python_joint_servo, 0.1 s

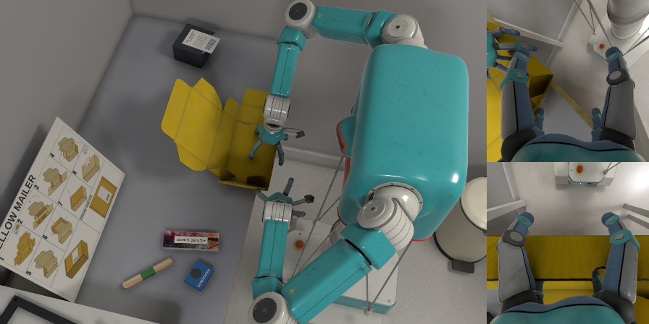R joints 65 37 -90 110 61 -73 45, 349 -118 811, 5 0 -100, 69 72 4, 123, tips 0 -68 123, 68 0 123, 0 68 123, -68 0 124. L joints 49 59 -80 133 57 -43 71, 274 105 875, 2 -59 -81, -96 20 -17, 126, tips 0 73 123, 73 0 123, 0 -73 123, -73 0 123. Torso joints 495. Base. Camera 246 824 2283, 10 -51 -86, -98 -22 2
right.servo_j([1.136, 0.640, -1.572, 1.918, 1.069, -1.273, 0.786])
right.gripper.move(0.123)
right.move_thumb(0.000, -0.068, 0.123)
right.move_index(0.068, 0.000, 0.123)
right.move_middle(0.000, 0.068, 0.123)
right.move_ring(-0.068, 0.000, 0.124)
left.servo_j([0.853, 1.033, -1.399, 2.319, 1.003, -0.751, 1.233])
left.gripper.move(0.126)
left.move_thumb(0.000, 0.073, 0.123)
left.move_index(0.073, 0.000, 0.123)
left.move_middle(0.000, -0.073, 0.123)
left.move_ring(-0.073, 0.000, 0.123)
torso.move(0.495)
base.move(0.000, 0.000, 0.000)

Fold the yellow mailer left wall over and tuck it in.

right.servo_j([1.126, 0.639, -1.574, 1.886, 1.101, -1.254, 0.744])
right.gripper.move(0.121)
right.move_thumb(0.000, -0.068, 0.122)
right.move_middle(0.000, 0.067, 0.124)
right.move_ring(-0.069, 0.000, 0.123)
left.servo_j([0.977, 0.864, -1.375, 2.328, 1.002, -1.035, 1.424])
left.move_ring(-0.074, 0.000, 0.123)
